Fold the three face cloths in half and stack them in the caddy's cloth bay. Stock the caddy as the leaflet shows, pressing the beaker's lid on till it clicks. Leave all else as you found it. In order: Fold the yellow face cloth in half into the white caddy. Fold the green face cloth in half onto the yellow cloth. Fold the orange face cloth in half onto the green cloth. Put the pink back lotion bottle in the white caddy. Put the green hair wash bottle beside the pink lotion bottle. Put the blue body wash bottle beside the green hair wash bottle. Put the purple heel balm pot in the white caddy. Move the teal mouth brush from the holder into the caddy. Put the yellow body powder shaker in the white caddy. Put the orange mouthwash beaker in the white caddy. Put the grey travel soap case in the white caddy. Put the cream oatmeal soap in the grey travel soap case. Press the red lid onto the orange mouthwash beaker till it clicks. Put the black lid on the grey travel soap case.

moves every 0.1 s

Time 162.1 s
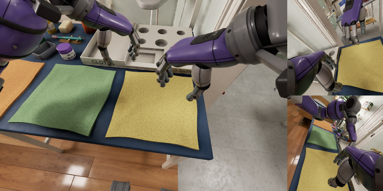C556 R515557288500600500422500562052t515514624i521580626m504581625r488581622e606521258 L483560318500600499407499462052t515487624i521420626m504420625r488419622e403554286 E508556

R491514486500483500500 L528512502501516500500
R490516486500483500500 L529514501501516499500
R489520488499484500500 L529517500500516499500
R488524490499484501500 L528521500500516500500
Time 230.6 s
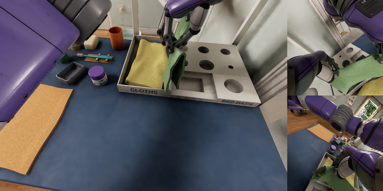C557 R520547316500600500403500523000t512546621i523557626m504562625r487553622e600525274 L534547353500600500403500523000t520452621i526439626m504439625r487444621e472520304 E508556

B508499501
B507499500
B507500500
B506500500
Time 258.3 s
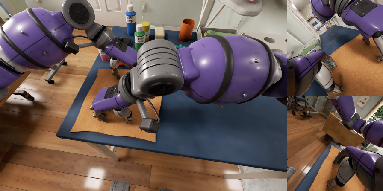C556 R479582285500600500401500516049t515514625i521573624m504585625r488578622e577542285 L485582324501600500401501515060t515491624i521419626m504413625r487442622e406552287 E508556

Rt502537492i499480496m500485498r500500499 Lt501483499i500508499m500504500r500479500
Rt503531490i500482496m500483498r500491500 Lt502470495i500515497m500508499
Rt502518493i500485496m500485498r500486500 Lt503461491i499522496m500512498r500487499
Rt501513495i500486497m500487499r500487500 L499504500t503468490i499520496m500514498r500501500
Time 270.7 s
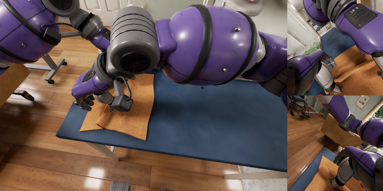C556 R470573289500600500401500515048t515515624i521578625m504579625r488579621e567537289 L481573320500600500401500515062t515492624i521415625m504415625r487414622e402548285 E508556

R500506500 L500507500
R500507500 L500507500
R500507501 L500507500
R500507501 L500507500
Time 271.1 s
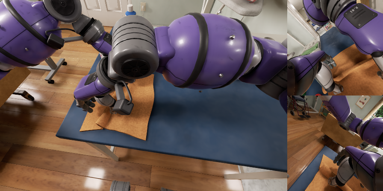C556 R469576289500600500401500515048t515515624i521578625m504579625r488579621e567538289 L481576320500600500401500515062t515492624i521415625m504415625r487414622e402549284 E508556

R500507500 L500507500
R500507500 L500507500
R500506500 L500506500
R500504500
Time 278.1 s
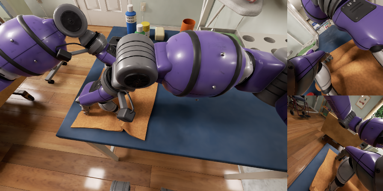C556 R469582289499600501401499515095t515491624i520599626m504602625r488595622e568543288 L481585320501600500401501515096t515526615i521381616m504380617r487380613e402553282 E508556

hold
Lm500499501
Lt499499501
Ri501500499
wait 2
R502499500 L501499500m500499500
R502495500 L501493500
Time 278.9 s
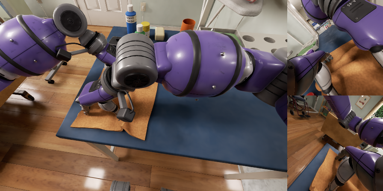C556 R469582289499600500401499515093t515491624i521598626m504601625r488594622e568542288 L481584320500600500401500515096t515526615i521381616m504380618r487380613e402553282 E508556

R502491500 L501489501
R501489500499499499500 L501486500
R500488500t500497499i500510497m500506500r500511500 L501486500
R501489500t500492496i500513495m500512498r500514498 L501487500t501500500m500501500
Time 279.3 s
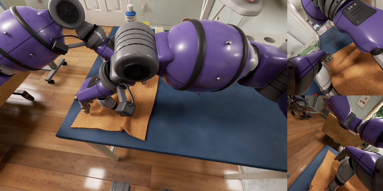C556 R470578289500600499401501515092t515491624i521596627m504600625r488597622e567540289 L481579320500600500401500515096t514525616i521381616m504380617r487380613e402551284 E508556

R501492500t500490496i500512495m500512497r500515497 L500491500
Rt500493497i500511495r500509497 L500496500
hold
hold
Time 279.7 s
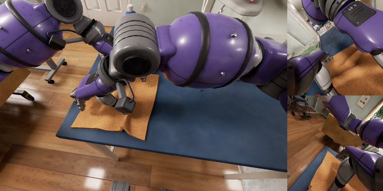C556 R470576289501600499401501515096t515482620i521607624m504612622r488612619e568539289 L481577320500600500401500515096t515525616i521381616m504381617r487380613e403550284 E508556

R502497500t500502501i500502499m500498501r500498501 L502496500500500501500t500499500i500502501m500502501r500502501
R504494499t500508504i500491502m500493504r500492503 L504492500t500493504i500508505m500508505r500508505
R507494498t500512504i500487502m500488503r500488503 L506492500t500488507i500512508m500512508r500512508
R509496497t500512503i501489500m500488502r500489502 L508496500i500512507m500512506r500512507
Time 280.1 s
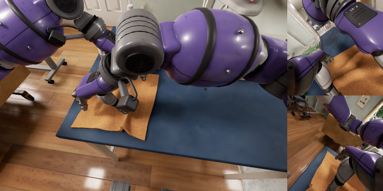C556 R472574289501600500401501515096t515489623i520598627m504606625r488605621e569538289 L483574320499600500401499515096t515520619i521387620m504387622r487387618e404549286 E508556

R512499498t500510501m500488500r500490500 L510499500i500513505m500513503r500513503
R513500498t500504500i500493499m500488500r500488500 L512500500t500494502i500515502m500513500r500513501
R514500497i500489500m500488500r500488500 L512500500t500490502i500511500m500512500r500512500
R514500497t500505500i500487500m500488500r500488500 L512500499t500489502i500507499m500513500r500512500
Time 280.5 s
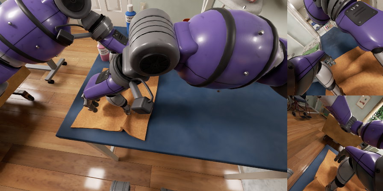C556 R477573288500600500401500515075t515498624i521586625m504590625r488590622e574538287 L487574320499600500401499515089t515509624i521406626m504404625r487403622e407550288 E508556

R514501497t500511500i500488500m500488500r500488500 L512500499t500493501i500508500m500513501r500512500
R514501496t500512500i500488500m500488500r500488500 L512500500t500493500i500512500m500512500r500512500
R513501496t500512500i500488500m500488500r500488500 L512500500t500490500i500511500m500512500r500512500
R513501497t500511500i500488500m500488500r500488500 L512501500t500490500i500510500m500512500r500512500
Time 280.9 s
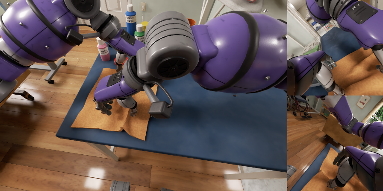C556 R483574286500600500401500515047t515510624i521570625m504574625r488575622e580538284 L492574320499600500401499515064t515498625i521418626m504420625r487419622e411550290 E508556

R514501497t500511500i500495500m500488500r500488500 L512501499t500489500i500512500m500512500r500512500
R514500497t500511500i500495500m500495500r500495500 L512500500t500490500i500512500m500512500r500512500
R514500497t500511500m500495500r500495500e513496493 L512500500t500490500i500513500m500510500r500511500
R514500497t500511500 L512500500t500489500i500506500m500505500r500505500
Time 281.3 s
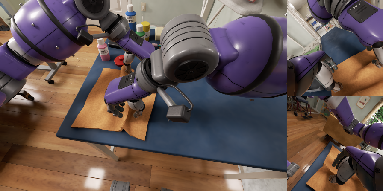C556 R488574285500600500401501515025t515524625i521563626m504564625r488565622e586538281 L497574320499600500401499515036t515485625i521433626m504435626r487434622e415551292 E508556

R514501497t501507499i500495499m500495499 L512500499t500488500i500506500m500503500r500504500
R513501497t500501500i500499500m500499500 L512500499t500488500
R513501497t500503500i500499500m500499500 L512501500t500496499i500504499m500502499
R513500497t501512497i500495498m500498499 L511500500t501488496i500508497m500505498
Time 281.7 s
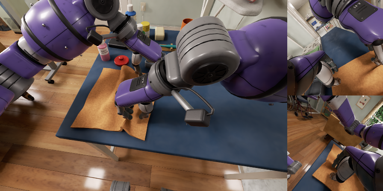C556 R494574284500600500401501515016t515529624i521560625m504561625r488562622e591538277 L502574320499600500401499515019t515472625i521439626m504438625r487438622e419551294 E508556

R509500498t500502500i500502500m500501500 L507500500t500496500i500499500m500501500
L503500500t500493499i500502500m500501500
Lt500489497i500505498m500502499
Lt499502501i500498501m500498501
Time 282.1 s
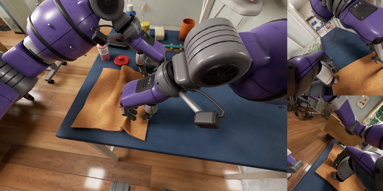C556 R496574283501600500401501515014t515532624i521562625m504562625r488562622e593538276 L504574320499600500401499515007t516463623i521443624m504440624r487438622e420551295 E508556

Li500495501
Lm500497501
hold
hold
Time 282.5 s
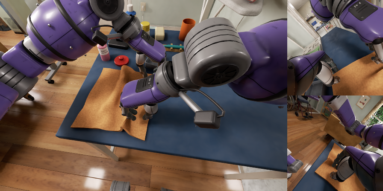C556 R496574283501600499401501515015t515532624i521562625m504562625r488562622e593538276 L504574320499600500401499515015t515468625i521438625m504438625r487438622e420551295 E508556

R500504499 L501504499
R500508499 L502508499
R500510498500501500500 L503510500
R500510499 L503509500500500499500e500501499
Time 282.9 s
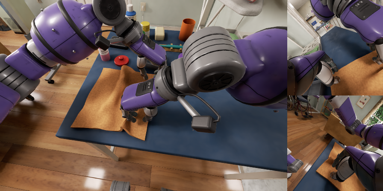C556 R496577283501600500401501515015t515532624i521562625m504562625r488562622e593539275 L505577320499600500401499515016t515469625i521438625m504438625r487438622e421553294 E508556

R500509498 L502509499
R500508499 L501508500
R500506499 L501506500
L501502500
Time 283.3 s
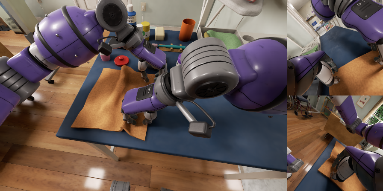C556 R496580282501600499401501516015t515532624i521562625m504562625r488562622e594541274 L506580320500600500401500515016t515469625i521438625m504438625r487438622e420554294 E508556

hold
hold
L500501500
R500501500 L500502500
R500502500 L500502500
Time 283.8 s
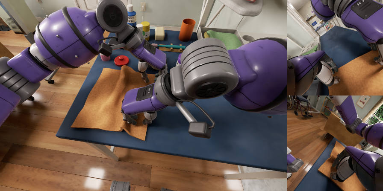C556 R496580282501600500401501515015t515532624i521562625m504562625r488562622e594541274 L506581319500600500401500515016t515469625i521438625m504438625r487438622e420554294 E508556

R500503500 L500502500
L500503500
R500502500 L500503500
R500502499 L500502500
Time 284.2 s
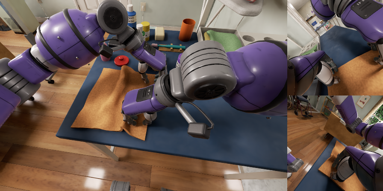C556 R496581282501600500401501516015t515532624i521562625m504562625r488562622e594542274 L506582319500600500401500515016t515469625i521438625m504438625r487438622e420554293 E508556

R500502499 L500502500
R500502500 L500503500
R500503500 L500503500
hold
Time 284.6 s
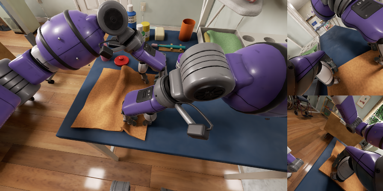C556 R496582282500600500401501516015t515532624i521562625m504562625r488562622e594543274 L506582319500600500401500515016t515469625i521438625m504438625r487438622e420555293 E508556

hold
R501502500
R504502500 L502502500t501499500
R506502499 L504502500i500500501
R508502499m501500500 L506502499
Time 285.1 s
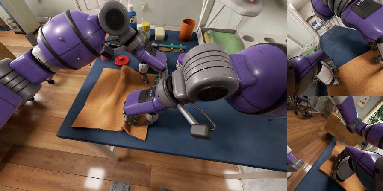C556 R498582282500600500401500515015t515533624i521564626m504563625r488562622e595542273 L507582319500600500401500515016t515470625i521440625m504439625r487438622e421555294 E508556

R509502499i500498500 L507502499t501498499
R510502499t500498501i500497500m501499500 L507502499i500497501
R509502498 L507502499t501496499
R509502498t500497501i500495499m500498500 L508502499t500496499i500495501m499498502
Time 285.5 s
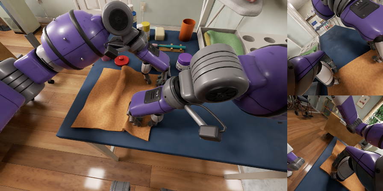C556 R501582282500600500401500515015t515533624i521565626m505563626r488562622e598542271 L509582319500600500401500515015t515470625i521441625m504439625r487438622e423555294 E508556

R509502499 L508502499t500495499
R510502499i499495499m499498500 L508502499i500494501
R510502499t500496501i499496499 L507502499m500496501
R509502499 L507502499
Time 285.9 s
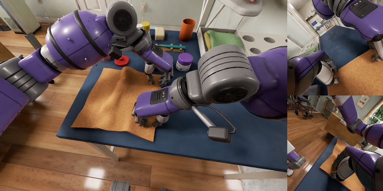C556 R504582281500600500401500515014t515533624i521560625m504563626r488562622e601542268 L511582319500600500401500515013t515468624i521439625m504440625r487438622e424555295 E508556

R509502499i500498499m500498499 L507502499m500495501
R509502499 L508502499i501495501
R509502499 L508502498m500496502
R510502499t500495500i500501500m500498499 L507502498m500496502
